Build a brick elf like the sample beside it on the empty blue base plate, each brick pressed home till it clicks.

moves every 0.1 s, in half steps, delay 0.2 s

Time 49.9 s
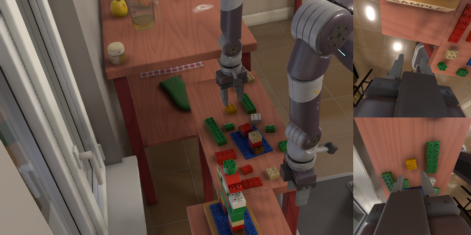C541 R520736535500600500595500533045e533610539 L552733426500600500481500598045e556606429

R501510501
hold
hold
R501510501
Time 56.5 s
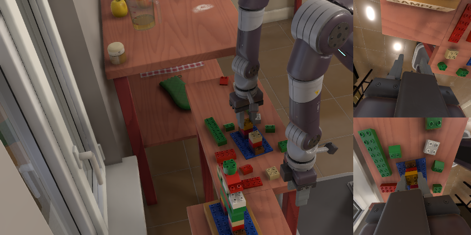C541 R529737505500600500595500532030e543612515 L552733425500600500481500598045e556606429

hold
hold
R501508501
R501500501
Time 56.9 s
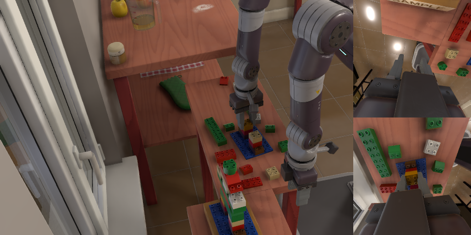C541 R529738505500600500595500532030e543612515 L553733426500600500481500598045e556606429

R503498503
hold
R503498503
hold
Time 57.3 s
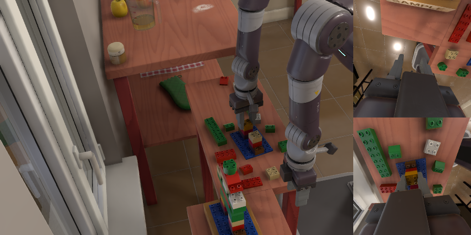C541 R529738505500600500595500532030e543612515 L552733425500600500481500598045e556606429

hold
R501498501500500500515
hold
hold
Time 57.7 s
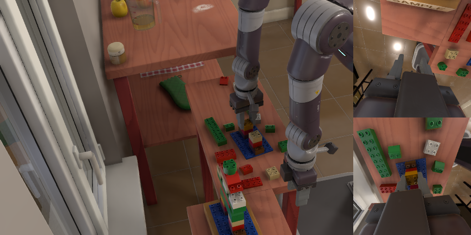C541 R529738505500600500595500532030e543612515 L552733425500600500481500598045e556606429

hold
R501496501
R500484503
R498472510
